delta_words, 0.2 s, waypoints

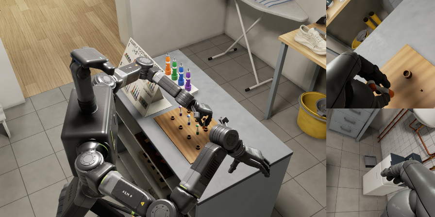R 272 1009 762, 0 100 0, 100 0 4, 96, tips 15 -12 123, 21 106 124, 4 106 125, -13 107 122, -28 104 102. L 175 1279 1260, 0 100 1, -94 1 -34, 4, tips 15 -35 124, 25 -55 126, 6 -54 125, -9 -40 58, -21 -40 53. Base. Camera 1398, -2 68 73, 100 3 0

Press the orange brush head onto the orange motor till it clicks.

R away 1 L left 16 up 19 away 48 tipaway 0 close 4t502487496i497508497m500505498r500499499l500499499 B500500500
